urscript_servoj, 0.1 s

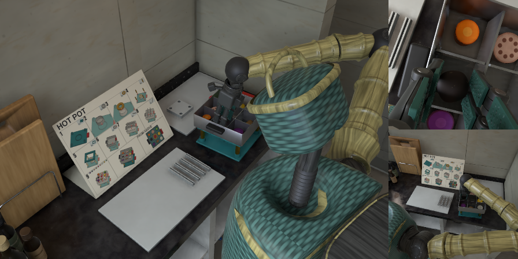R joints 137 65 51 132 -82 -73 45, 576 -276 168, 20 5 -98, 28 -96 1, 36. Torso joints 509. Base. Camera -230 523 1121, 58 -47 -67, -64 -77 -1
servoj([2.3870, 1.1278, 0.8903, 2.3035, -1.4360, -1.2795, 0.7908])
rq_move(174)
set_torso([0.509])
set_base([0.000, 0.000, 0.0000])

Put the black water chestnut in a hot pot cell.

servoj([2.3810, 1.1279, 0.8844, 2.3068, -1.4456, -1.2718, 0.7948])
rq_move(255)
set_base([0.000, 0.000, 0.0004])
